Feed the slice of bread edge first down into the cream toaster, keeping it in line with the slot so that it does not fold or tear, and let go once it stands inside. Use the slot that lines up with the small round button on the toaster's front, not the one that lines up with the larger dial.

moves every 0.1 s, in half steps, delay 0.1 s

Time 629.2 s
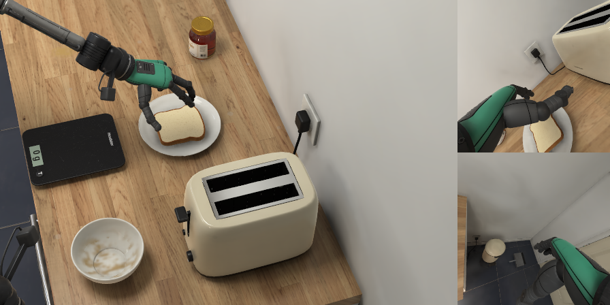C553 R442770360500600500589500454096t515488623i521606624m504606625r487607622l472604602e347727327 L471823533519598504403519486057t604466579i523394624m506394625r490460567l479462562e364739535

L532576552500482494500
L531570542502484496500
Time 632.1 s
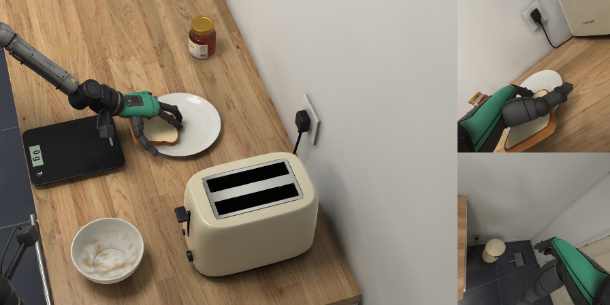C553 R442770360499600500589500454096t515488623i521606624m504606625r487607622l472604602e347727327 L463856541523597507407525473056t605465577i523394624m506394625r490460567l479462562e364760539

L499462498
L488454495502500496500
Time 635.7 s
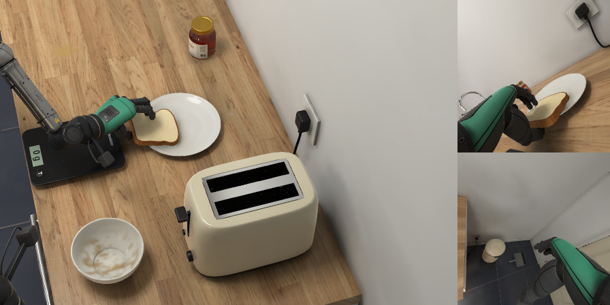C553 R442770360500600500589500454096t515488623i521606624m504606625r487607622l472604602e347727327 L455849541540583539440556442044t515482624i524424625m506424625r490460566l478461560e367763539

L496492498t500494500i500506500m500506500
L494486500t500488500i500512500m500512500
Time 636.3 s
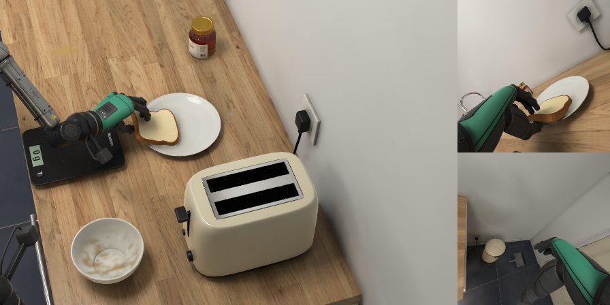C553 R442770360499600500589500454096t515488623i521606624m504606625r487607622l472604602e347727327 L454846541540583539440556442016t515469624i524439626m506439626r490460566l478461560e365762539

L506478500t500497500
L508476501t500497499i500503499m500502499r500500499
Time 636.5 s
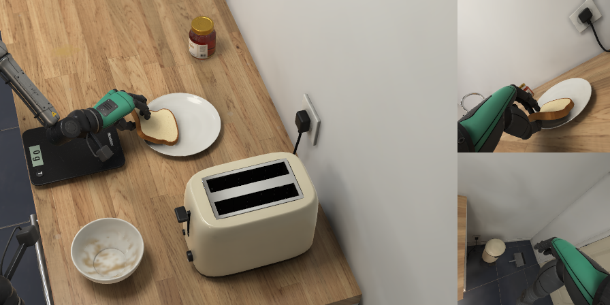C553 R442770360499600500589500454096t515488623i521606624m504606625r487607622l472604602e347727327 L455843541540583539440556442014t515469624i524440626m506440626r490460566l478461560e363762539

L510478502500502503500t500496499i500504499m500504499r500500497l501500497
L513480502498506510500t500496499
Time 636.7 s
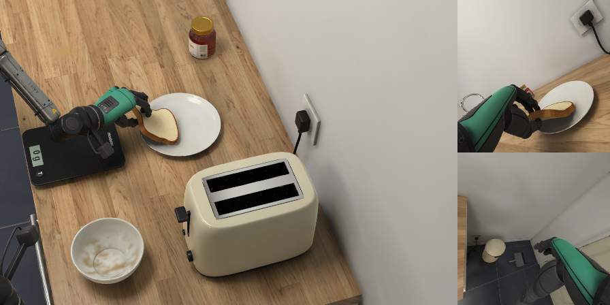C553 R442770360499600500589500454096t515488623i521606624m504606625r487607622l472604602e347727327 L456841541540583539440555443011t515467624i524442625m506441625r490460566l478461560e362761540

L520476504497510518500r500500497
L525468504498512525500i499501500r500500497l500500498
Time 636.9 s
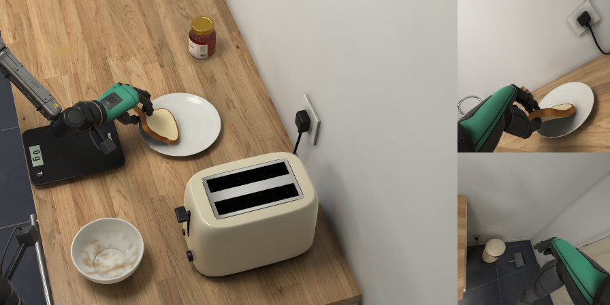C553 R442770360499600500589500454096t515488623i521606624m504606625r487607622l472604602e347727327 L457839541536586537436552444007t515465624i524443625m506443625r490460563l479461557e361760540

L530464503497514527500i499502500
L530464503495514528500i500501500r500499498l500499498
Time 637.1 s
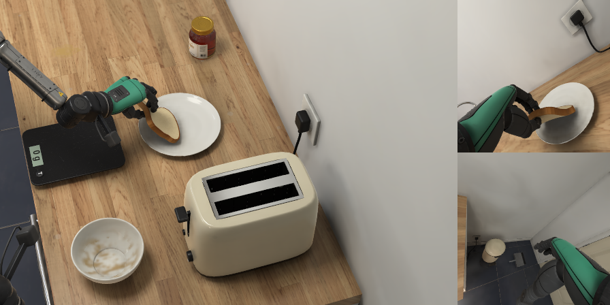C553 R442770360500600500589500454096t515488623i521606624m504606625r487607622l472604602e347727327 L460836542529589535428545447007t515465624i523444625m506443625r490460562l479461556e360759540

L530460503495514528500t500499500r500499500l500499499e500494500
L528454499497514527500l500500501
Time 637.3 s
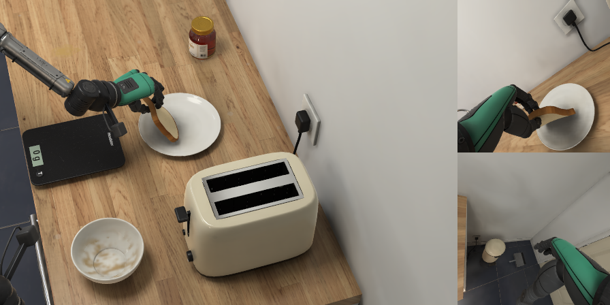C553 R442770360500600500589500454096t515488623i521606624m504606625r487607622l472604602e347727327 L463832542521592532421535450006t515465624i523444625m506443625r490459561l479460555e360758540

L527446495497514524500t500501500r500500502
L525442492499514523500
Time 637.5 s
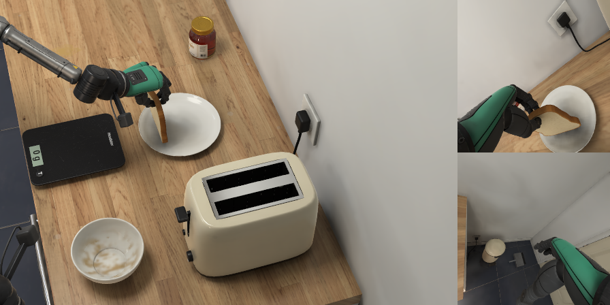C553 R442770360500600500589500454096t515488623i521606624m504606625r487607622l472604602e347727327 L466827542514594530416527454006t515465624i524444625m506443625r490459561l478460556e360757540

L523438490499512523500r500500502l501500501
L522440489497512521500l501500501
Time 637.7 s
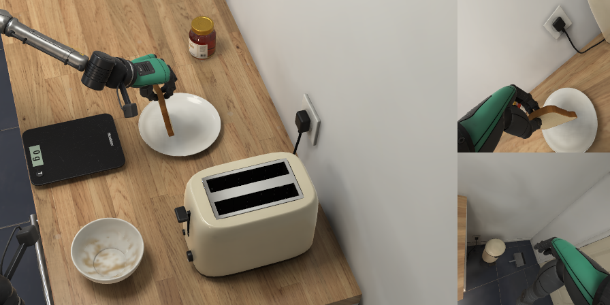C553 R442770360500600500589500454096t515488623i521606624m504606625r487607622l472604602e347727327 L468820541507595529412520458008t515466624i524444625m506444625r490459562l478460556e362756539

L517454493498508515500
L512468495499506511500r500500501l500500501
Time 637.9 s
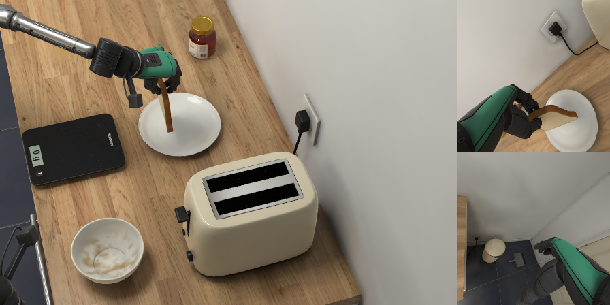C553 R442770360499600500589500454096t515488623i521606624m504606625r487607622l472604602e347727327 L471814540501596527409512461008t515466624i524444625m506444625r490459563l479460557e364756539

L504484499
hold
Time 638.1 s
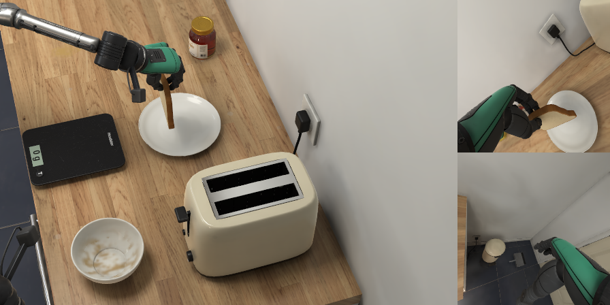C553 R442770360499600500589500454096t515488623i521606624m504606625r487607622l472604602e347727327 L472811539498596527408509463008t515466624i524444625m506444625r490459564l479460557e366756538

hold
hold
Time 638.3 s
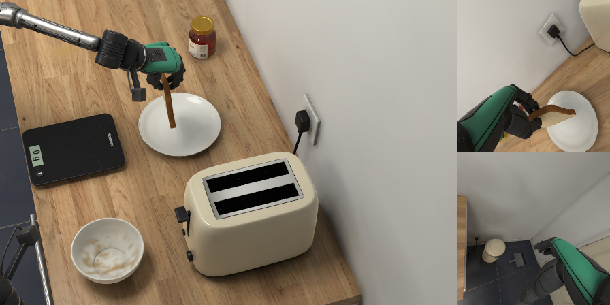C553 R442770360499600500589500454096t515488623i521606624m504606625r487607622l472604602e347727327 L471811539498596527408509463008t515466624i524444625m506444625r490459564l479460558e366756538

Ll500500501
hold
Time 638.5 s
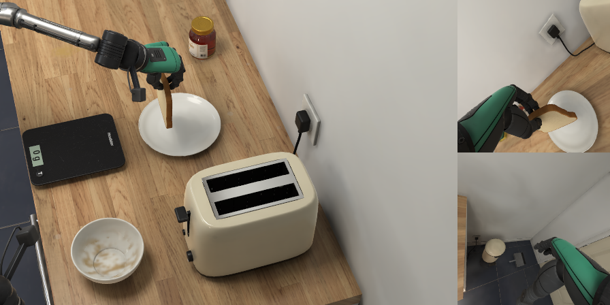C553 R442770360500600500589500454096t515488623i521606624m504606625r487607622l472604602e347727327 L471811539498596527408509463008t515466624i524444625m506444625r490459564l479460558e366756538

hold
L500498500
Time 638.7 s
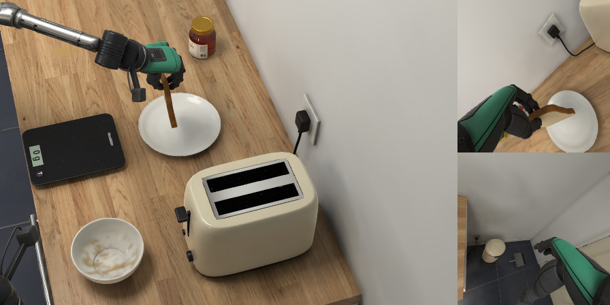C553 R442770360499600500589500454096t515488623i521606624m504606625r487607622l472604602e347727327 L471811539498596528408509463008t515466624i524444625m506444625r490459564l478460559e366756538

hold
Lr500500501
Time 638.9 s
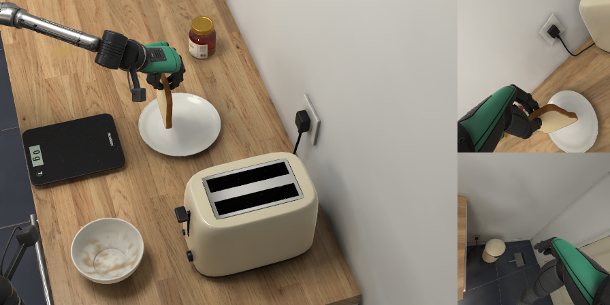C553 R442770360499600500589500454096t515488623i521606624m504606625r487607622l472604602e347727327 L471811539498596528408509463008t515466624i524444625m506444625r490459564l478460559e366756538

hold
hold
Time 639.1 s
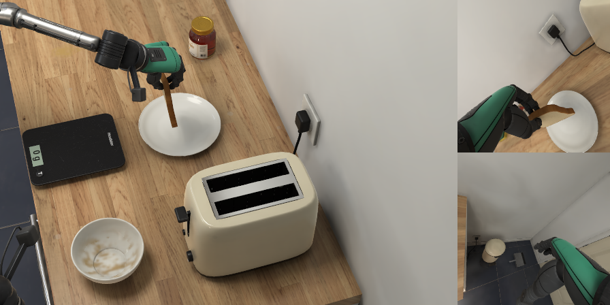C553 R442770360499600500589500454096t515488623i521606624m504606625r487607622l472604602e347727327 L471811539498596528408509463008t515466624i524444625m506444625r490459565l478460559e366756538

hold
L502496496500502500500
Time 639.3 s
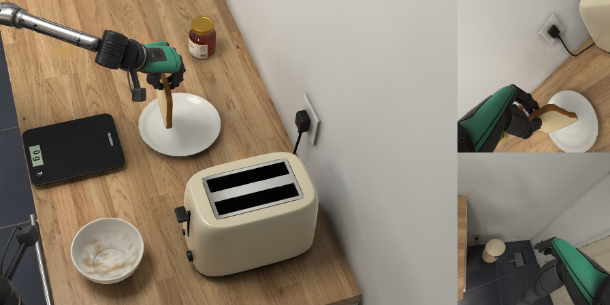C553 R442770360499600500589500454096t515488623i521606624m504606625r487607622l472604602e347727327 L471811539498596528408509463008t515466624i524444625m506444625r490459565l478460559e366756538

L505490490503506500500
L508482485504512499500
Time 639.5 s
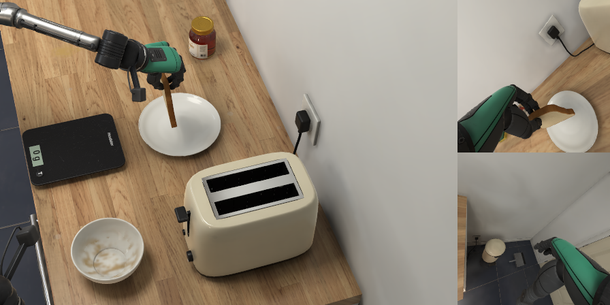C553 R442770360499600500589500454096t515488623i521606624m504606625r487607622l472604602e347727327 L472811539499596528407509464008t515466624i524444625m506444625r490459565l478460559e366756538

L511474479504516499500
L516464473507522499500
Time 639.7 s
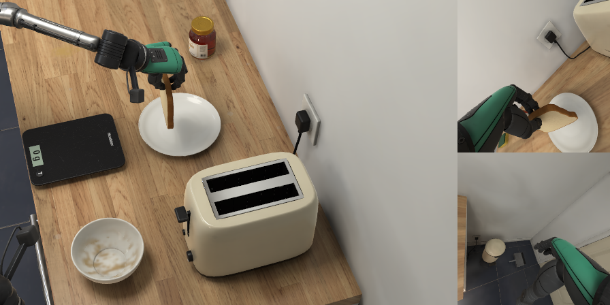C553 R442770360499600500589500454096t515488623i521606624m504606625r487607622l472604602e347727327 L473809537500596530406510469008t515466624i524444625m506444625r490459565l478460559e366756538

L521458466511526498500
L524454460513530497500
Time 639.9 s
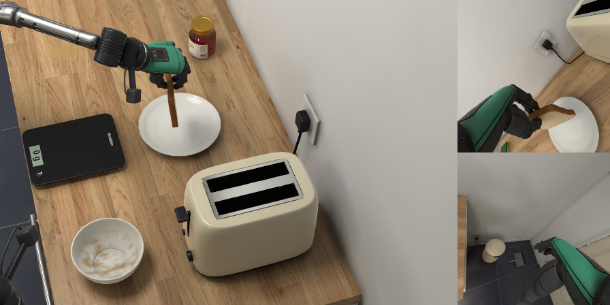C553 R442770360499600500589500454096t515488623i521606624m504606625r487607622l472604602e347727327 L475804534504595532403511478008t515466624i524444625m506444625r490459565l478460559e367756538

L524452458511532498500e511508498
L525450459511532498500e511510498
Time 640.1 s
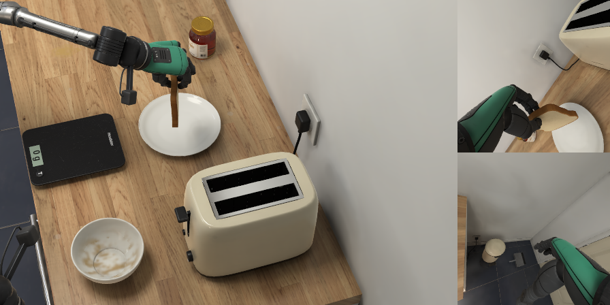C553 R442770360499600500589500454096t515488623i521606624m504606625r487607622l472604602e347727327 L478800530509593536401513490008t515466624i524444625m506444625r490459565l478460559e368756538

L524448460512532495500
L524450460513532497500
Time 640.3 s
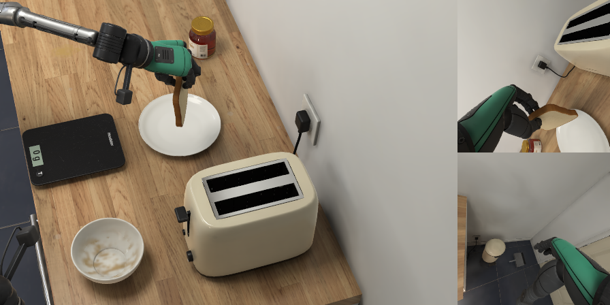C553 R442770360499600500589500454096t515488623i521606624m504606625r487607622l472604602e347727327 L481794525514591539401514502008t515466624i524444625m506444625r490459565l478460559e369757538

L525450459511532498500
L525452459511532498500
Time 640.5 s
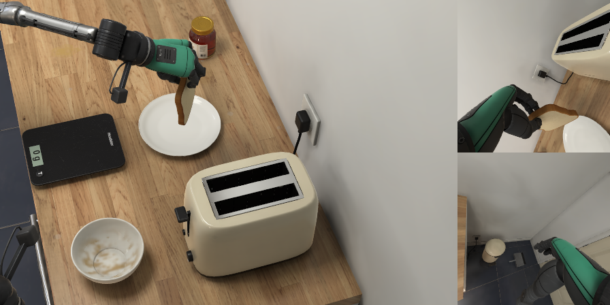C553 R442770360499600500589500454096t515488623i521606624m504606625r487607622l472604602e347727327 L484788521520589541402515515008t515466624i524444625m506444625r490459565l478460559e371758537

L525452459512532495500
L525458459512532495500
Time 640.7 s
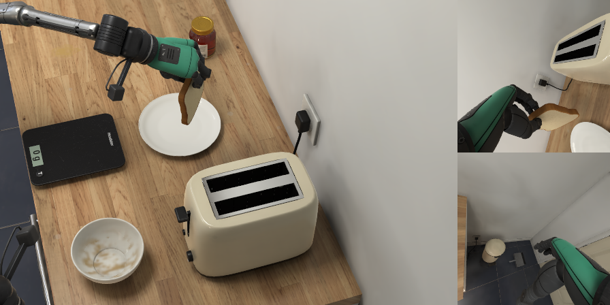C553 R442770360500600500589500454096t515488623i521606624m504606625r487607622l472604602e347727327 L487783516526587542405515527008t515466624i524444625m506444625r490459565l478460559e373758537

L527466455511532498500
L530474452511534498500
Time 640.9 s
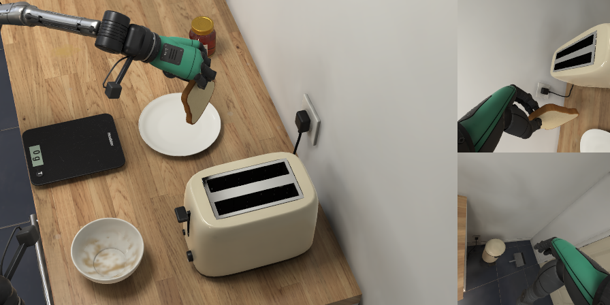C553 R442770360500600500589500454096t515488623i521606624m504606625r487607622l472604602e347727327 L490779512532585542409515539008t515466624i524444625m506444625r490459565l478460559e376759536

L532482451513534497500
L533492450513532497500
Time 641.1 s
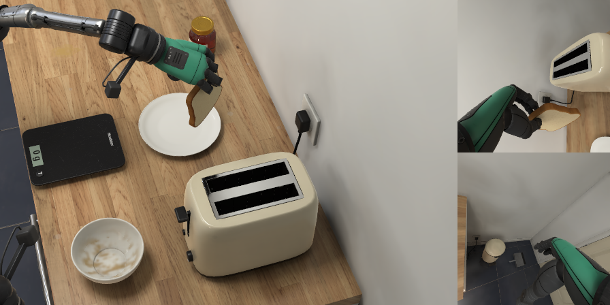C553 R442770360500600500589500454096t515488623i521606624m504606625r487607622l472604602e347727327 L494776506538582542415514551008t515466624i524444625m506444625r490459565l478460559e380760534

L536500447513532497500
L536504444512532495500
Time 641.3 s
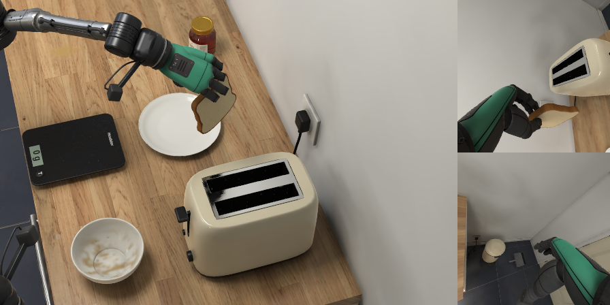C553 R442770360500600500589500454096t515488623i521606624m504606625r487607622l472604602e347727327 L498776501544580541422512562008t515466624i524444625m506444625r490459565l478460559e383761532

L536506444512532495500
L538506446511532498500
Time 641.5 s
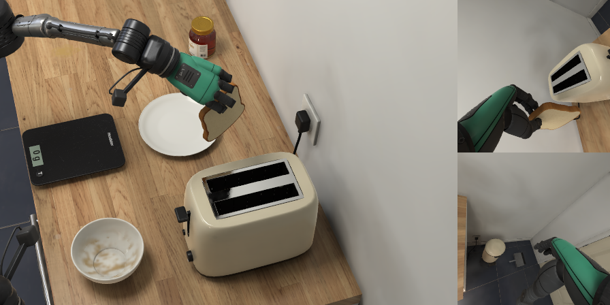C553 R442770360500600500589500454096t515488623i521606624m504606625r487607622l472604602e347727327 L502776494550577538431510571008t515466624i524444625m506444625r490459565l478460559e388762530

L536506447511532498500
L535506448510532496500
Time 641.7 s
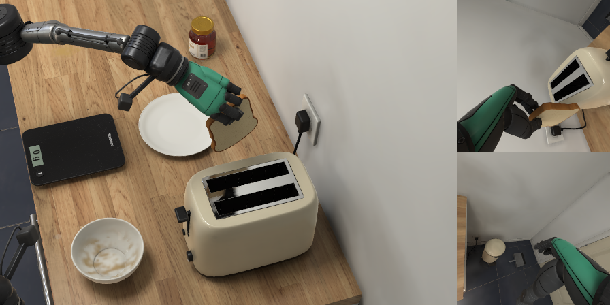C553 R442770360500600500589500454096t515488623i521606624m504606625r487607622l472604602e347727327 L506777488555575535440507580008t515466624i524444625m506444625r490459565l478460559e392763527

L532504451510528496500
L527504461510524496500
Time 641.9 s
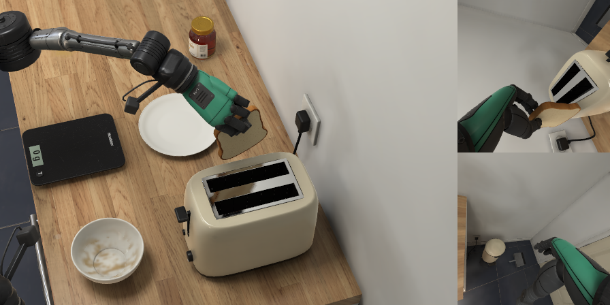C553 R442770360500600500589500454096t515488623i521606624m504606625r487607622l472604602e347727327 L510778482560573532450504586008t515466624i524444625m506444625r490459565l478460559e396765524

L520502469509518498500e523498480
L514500480504512499500
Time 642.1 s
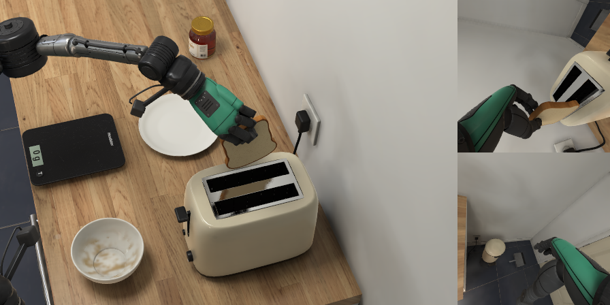C553 R442770360499600500589500454096t515488623i521606624m504606625r487607622l472604602e347727327 L513778478563572529457501590008t515466624i524444625m506444625r490459565l478460559e400766521

L507500486502508499500
L502502496502504499500
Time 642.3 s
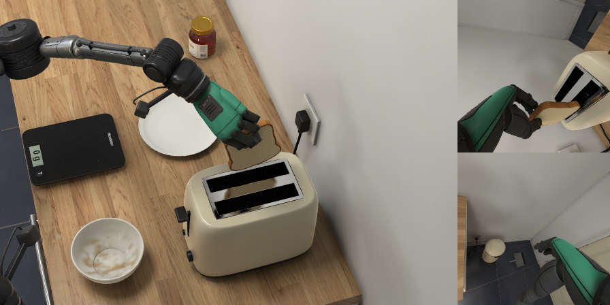C553 R442770360500600500589500454096t515488623i521606624m504606625r487607622l472604602e347727327 L514778476565571528460500592008t515466624i524444625m506444625r490459565l478460559e402765519

hold
hold
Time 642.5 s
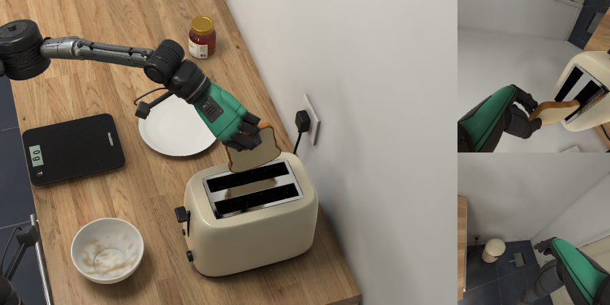C553 R442770360499600500589500454096t515488623i521606624m504606625r487607622l472604602e347727327 L515778476565571527462500592008t515466624i524444625m506444625r490459565l478460559e402765519

hold
hold
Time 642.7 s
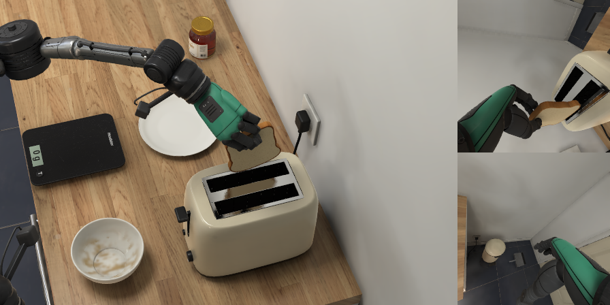C553 R442770360499600500589500454096t515488623i521606624m504606625r487607622l472604602e347727327 L515778476565571527462500592008t515466624i524444625m506444625r490459565l478460559e402765519

hold
hold
